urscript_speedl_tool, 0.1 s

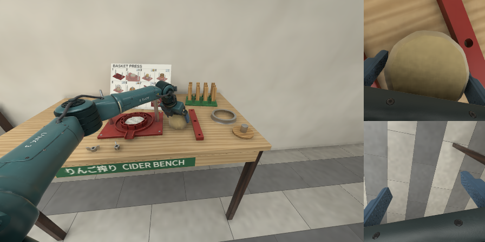R 403 163 145, 1 100 0, -49 1 87, 110. L -22 364 610, 25 89 39, 87 -2 -50, 110. Base. Head 16 32. Camera 411, 0 53 85, 100 0 0

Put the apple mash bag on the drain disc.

speedl(in_tool([0.000, 0.000, 0.000, 0.00, 0.00, 0.00]), a=5) # right
rq_move(0) # right
speedl(in_tool([-0.001, -0.003, 0.004, 0.00, 0.00, 0.00]), a=5) # left
rq_move(53) # left
set_base([0.000, 0.000, 0.00])
set_head([0.00, 0.00])
